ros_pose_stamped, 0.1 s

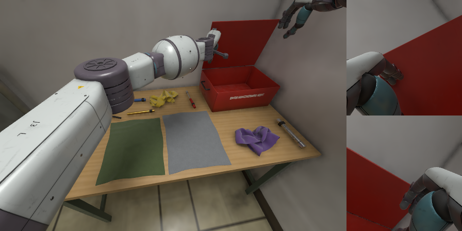R 790 -665 1269, 42 -10 -90, 88 -20 43, 40, tips 21 28 153, 30 88 155, 6 88 154. L 975 -422 1141, 62 -37 -69, -59 37 -72, 119, tips 22 14 152, 30 -130 154, 6 -130 154. Base. Head -12 45. Camera 205 -17 1421, 69 -15 -71, -21 -98 0
right_pose: {position: {x: 0.7898, y: -0.6652, z: 1.2689}, orientation: {x: 0.762, y: 0.608, z: 0.136, w: 0.176}}
right_gripper: {position: 0.0398}
right_thumb: {thumb_x: 0.0212, thumb_y: 0.0278, thumb_z: 0.1532}
right_index: {index_x: 0.0298, index_y: 0.0880, index_z: 0.1547}
right_middle: {middle_x: 0.0058, middle_y: 0.0880, middle_z: 0.1543}
left_pose: {position: {x: 0.9752, y: -0.4225, z: 1.1407}, orientation: {x: -0.445, y: 0.806, z: -0.339, w: 0.195}}
left_gripper: {position: 0.1190}
left_thumb: {thumb_x: 0.0215, thumb_y: 0.0139, thumb_z: 0.1518}
left_index: {index_x: 0.0299, index_y: -0.1297, index_z: 0.1536}
left_middle: {middle_x: 0.0058, middle_y: -0.1300, middle_z: 0.1543}
base: {forward: 0.0000, left: 0.0000, turn_left: 0.000}
head: {pan: -0.211, tilt: 0.786}

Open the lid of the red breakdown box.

right_pose: {position: {x: 0.7900, y: -0.6651, z: 1.2688}, orientation: {x: 0.762, y: 0.608, z: 0.136, w: 0.176}}
right_gripper: {position: 0.0401}
right_thumb: {thumb_x: 0.0211, thumb_y: 0.0280, thumb_z: 0.1532}
right_index: {index_x: 0.0298, index_y: 0.0875, index_z: 0.1546}
right_middle: {middle_x: 0.0060, middle_y: 0.0879, middle_z: 0.1541}
left_pose: {position: {x: 0.9931, y: -0.4241, z: 1.1434}, orientation: {x: -0.444, y: 0.802, z: -0.346, w: 0.198}}
left_thumb: {thumb_x: 0.0215, thumb_y: 0.0135, thumb_z: 0.1519}
left_middle: {middle_x: 0.0049, middle_y: -0.1336, middle_z: 0.1544}
